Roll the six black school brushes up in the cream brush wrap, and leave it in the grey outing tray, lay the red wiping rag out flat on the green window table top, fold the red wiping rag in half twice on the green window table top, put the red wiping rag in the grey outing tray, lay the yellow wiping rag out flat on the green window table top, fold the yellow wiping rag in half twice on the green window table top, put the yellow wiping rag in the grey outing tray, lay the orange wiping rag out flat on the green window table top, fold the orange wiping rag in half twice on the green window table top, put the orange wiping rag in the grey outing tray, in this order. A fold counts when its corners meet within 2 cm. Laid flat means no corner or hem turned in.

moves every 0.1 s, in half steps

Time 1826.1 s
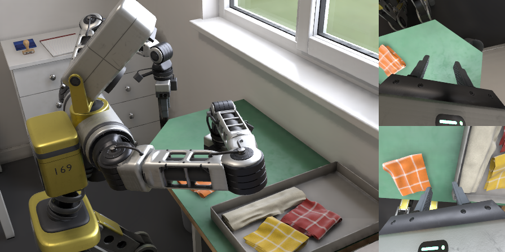C530 R514698517500600500570500429049e522639445 L468685599500600500503500600060e407619636

L497490520500510500500
hold
L501498504
hold
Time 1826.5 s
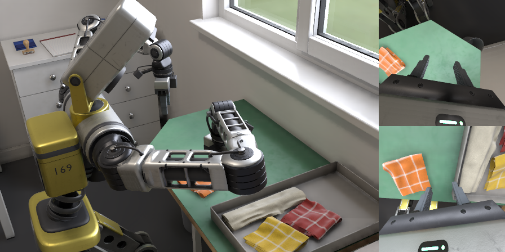C530 R514698517500600500570500429049e522639445 L468684601500600500506500600060e405620636

hold
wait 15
R496502507
R491506514
R487508519
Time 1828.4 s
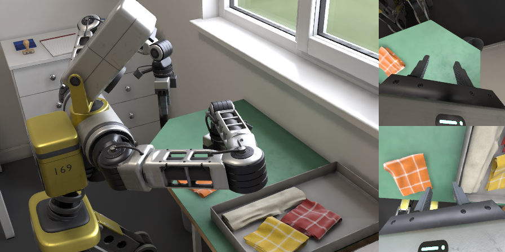C530 R513698518500600500570500429049e523639447 L468684601500600500506500600060e405620636

R486510523500502500500
R483510526
R482512528
R481514531
